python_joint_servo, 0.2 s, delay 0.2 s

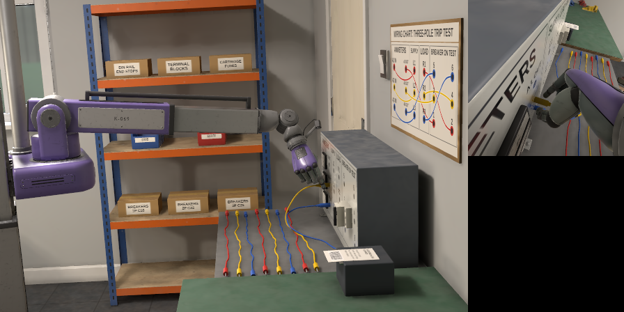R joints 8 84 249 -35 -72 123, 832 -218 932, 47 -4 -88, -38 -91 -17, 9, tips 15 28 121, 15 68 123, 7 35 82, -8 30 73, -18 31 65. Torso joints 697. Base. Camera -71 -1974 1391, 32 93 -18, 94 -34 -5
arm.servo_j([0.145, 1.468, 0.249, -0.613, -1.258, 2.151])
arm.gripper.move(0.009)
arm.move_thumb(0.015, 0.028, 0.121)
arm.move_index(0.015, 0.068, 0.123)
arm.move_middle(0.007, 0.035, 0.082)
arm.move_ring(-0.008, 0.030, 0.073)
arm.move_little(-0.018, 0.031, 0.065)
torso.move(0.697)
base.move(0.000, 0.000, 0.000)

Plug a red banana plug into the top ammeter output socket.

arm.servo_j([0.151, 1.493, 0.190, -0.585, -1.176, 2.003])
arm.gripper.move(0.008)
arm.move_thumb(0.015, 0.029, 0.122)
arm.move_index(0.015, 0.066, 0.123)
arm.move_middle(0.006, 0.036, 0.086)
arm.move_ring(-0.008, 0.031, 0.078)
arm.move_little(-0.018, 0.032, 0.071)
